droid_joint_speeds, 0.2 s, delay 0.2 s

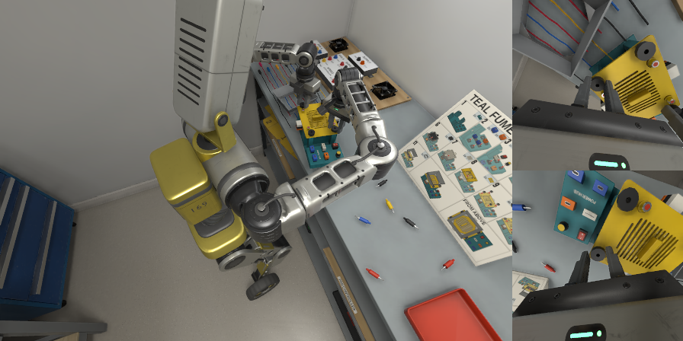R joints 92 6 -89 72 91 -92 50, 486 17 955, 0 0 -100, -26 97 0, 30. L joints 89 44 -86 97 90 -94 -112, 468 195 954, 0 0 -100, 26 -97 0, 24. Torso joints 392. Base. Camera -20 -414 1640, 20 52 -83, 86 -49 -10

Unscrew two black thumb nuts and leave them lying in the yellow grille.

[0.01, 0.01, -0.02, 0.01, 0.02, 0.03, -2.08, 1.00, 0.03, 0.01, -0.06, 0.01, 0.02, 0.04, 2.07, 1.00, 0.004, 0.000, 0.000, 0.00]
